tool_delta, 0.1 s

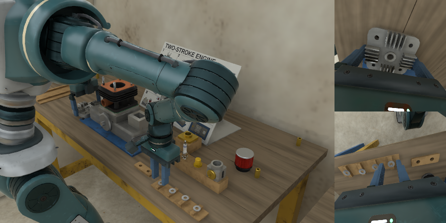R -21 577 696, -1 100 0, -70 -1 72, 31. L -338 600 1176, 6 100 -6, 67 1 74, 110. Base. Camera 619, 0 46 89, 100 0 0

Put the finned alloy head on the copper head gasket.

L500500500500500500460 B500500500
